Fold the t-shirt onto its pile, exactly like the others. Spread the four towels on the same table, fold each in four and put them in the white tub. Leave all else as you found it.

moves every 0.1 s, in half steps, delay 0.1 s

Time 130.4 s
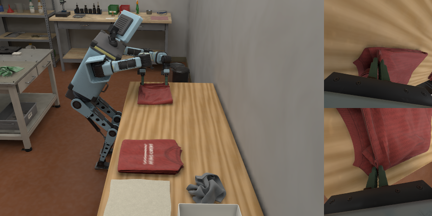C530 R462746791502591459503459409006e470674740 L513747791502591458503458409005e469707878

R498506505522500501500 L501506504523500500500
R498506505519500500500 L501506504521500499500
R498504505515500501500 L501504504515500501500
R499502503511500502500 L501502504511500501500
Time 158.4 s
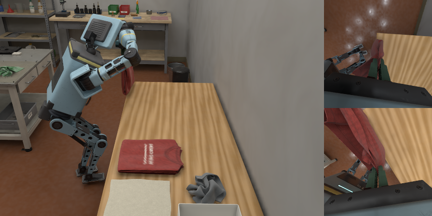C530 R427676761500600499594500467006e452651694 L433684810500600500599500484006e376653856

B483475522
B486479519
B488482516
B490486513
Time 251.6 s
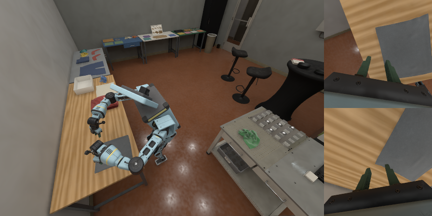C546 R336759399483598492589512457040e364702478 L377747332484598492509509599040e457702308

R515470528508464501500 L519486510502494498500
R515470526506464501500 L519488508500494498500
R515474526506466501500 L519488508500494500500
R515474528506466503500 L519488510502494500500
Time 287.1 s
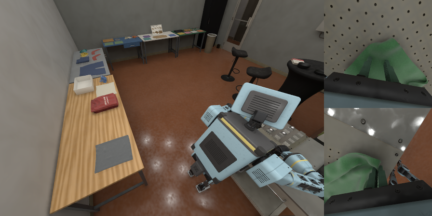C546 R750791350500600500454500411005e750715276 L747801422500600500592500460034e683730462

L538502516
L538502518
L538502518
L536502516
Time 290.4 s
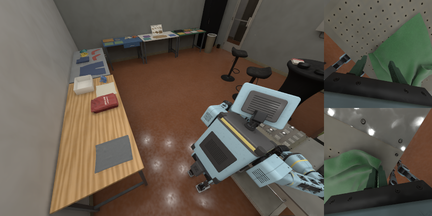C546 R750791350500600500454500411005e750715276 L731787416500600500592500461062e677726471

L562516501
L556522502
L542530505
L530542505
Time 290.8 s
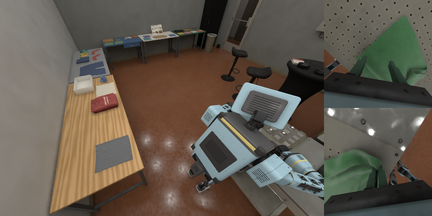C546 R750791350500600500454500411005e750715276 L744790416499600501592501461062e683727463

L521550506
L511544505
L506530503
L502516502
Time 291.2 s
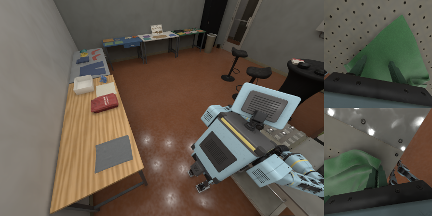C546 R750791350500600500454500411005e750715276 L748800417499600501592501461062e685731458

hold
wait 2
L500502500
hold
L506502503
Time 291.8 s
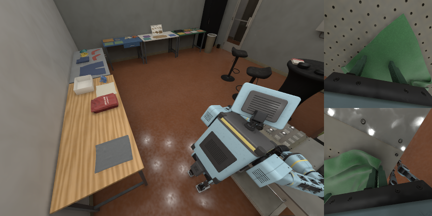C546 R750791350500600500454500411005e750715276 L749802417500600501592500461062e685732458

L513502508
L522502515
L532500518
L536500520
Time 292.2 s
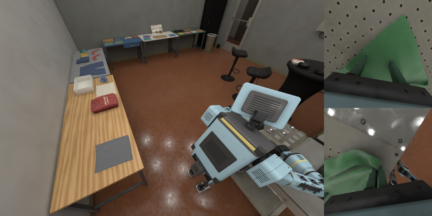C546 R750791350500600500454500411005e750715276 L752802419500600501592501461062e686732456

L536502520
L530502518
L524500515
L517500510
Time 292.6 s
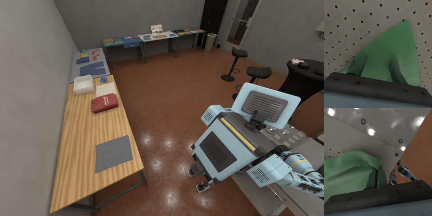C546 R750791350500600500454500411005e750715276 L759802423500600500592501461062e689731452

hold
hold
hold
hold
L500486500500504500500
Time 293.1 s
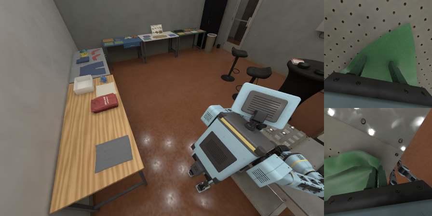C546 R750791350500600500454500411005e750715276 L761802424500600501592500461062e690731450

L498472500500508500500
L492462497498510500500
L487462492498510500500
L473462489
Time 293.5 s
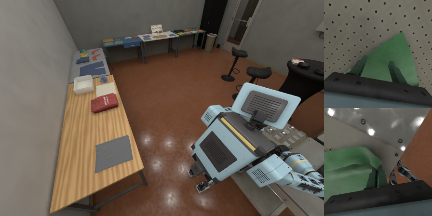C546 R750791350500600500454500411005e750715276 L759795423500600500590500456062e689729453

L460466481500502500500
L450474478
L444482476e478496534
L442492475e481498528
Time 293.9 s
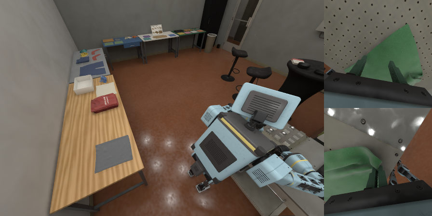C546 R750791350500600500454500411005e750715276 L750788419501600500589499454062e685727460

L446500476
L452508476
L456510479
L466510484
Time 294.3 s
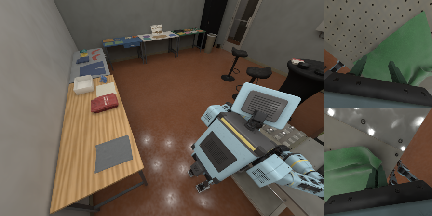C546 R750791350500600500454500411005e750715276 L739789414501600500589499454062e681728465

L477510489
L489506493
L496502498
hold
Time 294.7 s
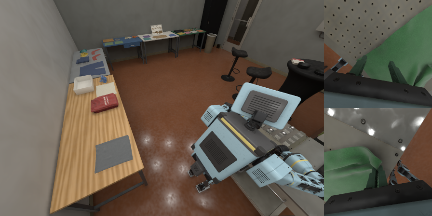C546 R750791350500600500454500411005e750715276 L734790412500600500589500454062e679730466

hold
L491502493
L481504486500502500500
L472508479500504500500
L468512476500506502500
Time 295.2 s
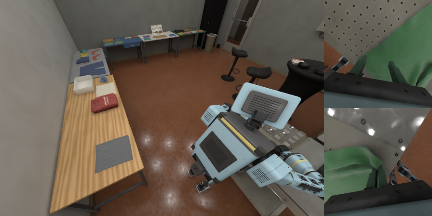C546 R750791350500600500454500411005e750715276 L732791410500600500588500453062e679731467

L472518481500506502500
L478524485500506500500e498508498
L481532488
L487534492
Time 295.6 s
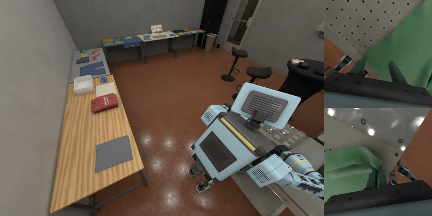C546 R750791350500600500454500411005e750715276 L726795406500600500586500449062e678733466

L492530497
L496522500
L500512500
L500504500
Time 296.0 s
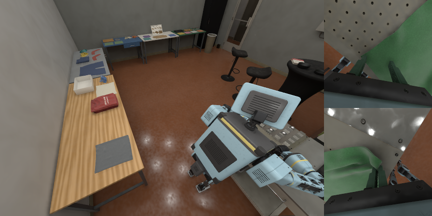C546 R750791350500600500454500411005e750715276 L724801405500600500586500449062e677736466

hold
hold
L500502500
L500504500
L500504500
L500506500
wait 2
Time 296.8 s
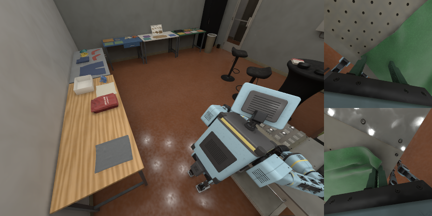C546 R750791350500600500454500411005e750715276 L724802405500600500586500449062e676737466

L500504500500500500490
L506506497500500500490
L513506493500500500490
L509504495500500502492
hold
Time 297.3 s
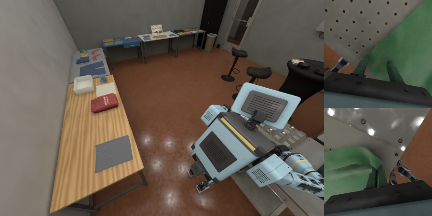C546 R750791350500600500454500411005e750715276 L726802404500600500586500449052e677737464

L500506500
hold
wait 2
L502506498502500500490
L509506495502500500490
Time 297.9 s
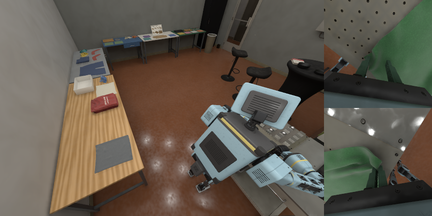C546 R750791350500600500454500411005e750715276 L726802404500600500586500449044e678737464

L509506495500500500493
hold
hold
hold
hold
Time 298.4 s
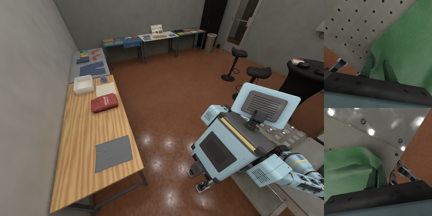C546 R750791350500600500454500411005e750715276 L727802403500600500586500449031e679737463

L502506498500500500490
L506506497
L506506497500500502497
L504506496
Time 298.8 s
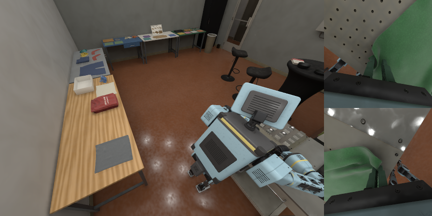C546 R750791350500600500454500411005e750715276 L728802403500600500586500449018e679737462

L502506498500500500500
hold
hold
L502506500500500500492
L504506498
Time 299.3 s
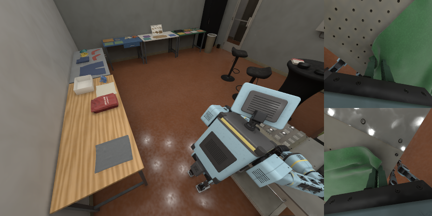C546 R750791350500600500454500411005e750715276 L728802402500600500586500449018e680737462

L504506498
hold
hold
hold
L500504500500500500495
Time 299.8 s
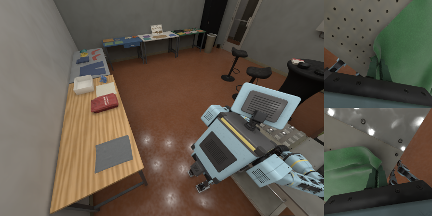C546 R750791350500600500454500411005e750715276 L729802402500600500586500449010e680737461

L502506498500500500495
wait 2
L500504500
hold
L500506500500500500490
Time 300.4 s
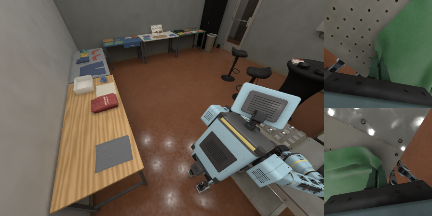C546 R750791350500600500454500411005e750715276 L729802402500600500586500449005e680737461

hold
hold
L500494500
L498486502
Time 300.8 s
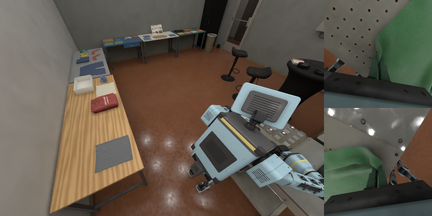C546 R750791350500600500454500411005e750715276 L729802402500600500586500449005e680737461

L496476504
L493466507
L491464511
L488468515
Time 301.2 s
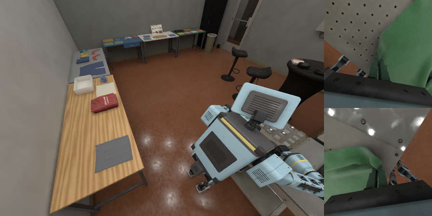C546 R750791350500600500454500411005e750715276 L728796403500600500586500449005e680735463

L488470519
L487474523
L490480519
L492488513
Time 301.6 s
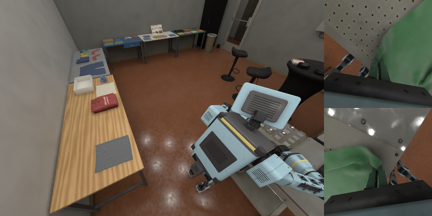C546 R750791350500600500454500411005e750715276 L726789408500600500586500449005e677732467

hold
L500500504
hold
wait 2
R504484502 L502488504
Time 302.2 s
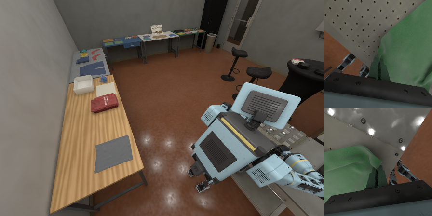C546 R750791350500600500454500411005e750715276 L725788409500600500586500449005e676731469

R509468507 L505476509
R511454511500500498500 L509464511502498498500e505474509
R512446515 L509456513
R512436517500500496500 L508446515502500498500
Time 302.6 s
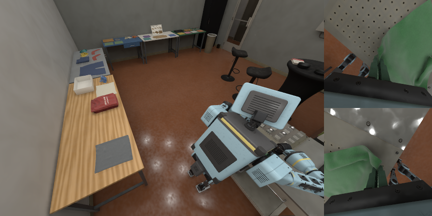C546 R752783352501600500455501411005e750712277 L726782410501600500586499450005e677728470

R512430521 L508442517502500498500
R510430521500500496500 L508438519502500496500
R508432521 L508438521502500496500
R505432523502500496500e504462517 L507436523502498496500
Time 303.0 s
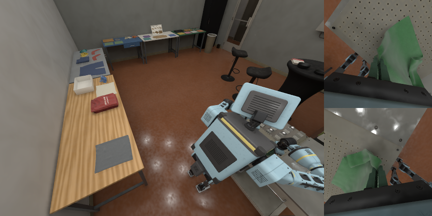C546 R754768357503600501455502411005e751706279 L728769414503600502586498450005e677722472

R507432527503498494500 L505434523503496494500
R505430529503496492500 L503432527503496494500
R503430528503496492500 L503430528503496494500e490456517
R501432528503498494500 L499430528503496494500e488448517
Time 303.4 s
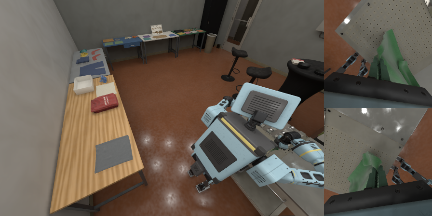C546 R755752363508600503457506410005e752698283 L730754420507600503587495452005e676714475

R499432526503498494500 L497430528505496493500e486438519
R497432524503496492500 L495430526503496492500e484442516
R494430519503498492500 L494428521503496494500e482442514
R492428517503498492500 L492428517503496494500e481438512
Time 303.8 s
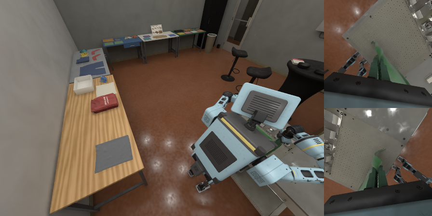C546 R755737368513599505459510409005e752690288 L729738425512599506588492454005e673702479

R488430513503498494500 L488432513503496494500e481444510
R487436511503498494500 L487436511503496494500e479446508
R487442509503498494500 L485442508503496494500e477450507
R489454507 L487456507e483466504
